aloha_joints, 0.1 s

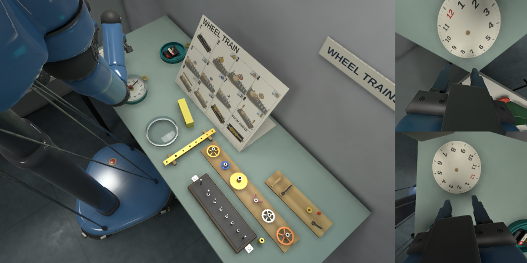R joints -46 18 86 9 -96 -50, 399 167 63, -3 21 -98, 99 13 0, 50. L joints 11 -6 117 -13 -109 -97, 378 319 66, -2 21 -98, -99 -14 0, 50. Torso joints 758. Base. Camera -69 -659 955, 37 29 -88, 60 -80 -1
[0.186, -0.107, 2.038, -0.222, -1.907, -1.696, 0.53, -0.803, 0.322, 1.494, 0.165, -1.680, -0.871, 0.53, 0.758, 0.000, 0.000, 0.000]

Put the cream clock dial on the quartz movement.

[0.183, -0.113, 2.004, -0.219, -1.869, -1.683, 0.53, -0.802, 0.321, 1.454, 0.165, -1.639, -0.879, 0.53, 0.758, 0.000, 0.000, 0.000]
